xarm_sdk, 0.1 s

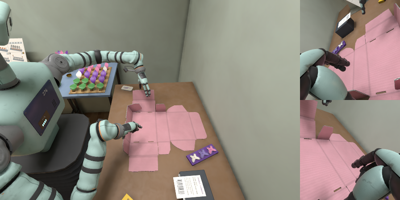R 412 -4 129, 9 24 -97, 89 41 18, 60, tips 12 -10 103, 13 89 104, 5 36 63. L 483 272 159, 3 -8 -100, -42 90 -9, 81, tips 13 10 103, 17 -89 104, 4 -89 105. Base. Camera 477 -419 725, 4 73 -68, 100 -7 -1
right.set_servo_cartesian([412.1, -4.3, 129.3, 169.4, -10.2, 116.7])
right.set_gripper_position(633)
right.move_thumb(12.5, -10.1, 103.4)
right.move_index(13.0, 88.7, 104.0)
right.move_middle(4.8, 36.3, 63.4)
left.set_servo_cartesian([482.8, 271.6, 158.5, -174.9, -0.3, -155.0])
left.set_gripper_position(850)
left.move_thumb(13.2, 10.4, 103.3)
left.move_index(17.4, -89.3, 104.1)
left.move_middle(3.5, -89.3, 105.2)
base.move(0.0, 0.0, 0.0)

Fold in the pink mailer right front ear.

right.set_servo_cartesian([398.5, -9.6, 121.1, 168.5, -11.8, 115.8])
right.set_gripper_position(479)
right.move_thumb(12.5, 0.3, 101.0)
right.move_index(12.4, 77.2, 100.6)
right.move_middle(4.8, 36.0, 62.9)
left.set_servo_cartesian([489.9, 225.1, 146.4, -176.1, -0.2, -156.1])
left.move_thumb(13.5, 9.8, 103.4)
left.move_index(17.5, -89.6, 104.1)
left.move_middle(3.6, -89.6, 105.2)
base.move(-0.1, 0.0, 0.0)
